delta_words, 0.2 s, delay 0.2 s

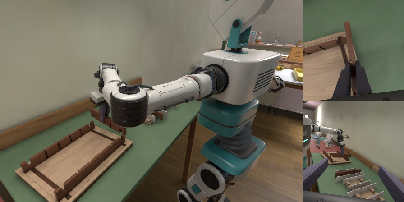R 393 213 1054, -91 7 -41, -42 -3 91, 128. L -224 425 667, -22 96 19, 62 -1 79, 11. Base. Camera 538, 1 44 90, 100 -2 0

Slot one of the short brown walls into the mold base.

R right 0 L left 15 down 10 near 19 ccw 8 close 11 B500500500
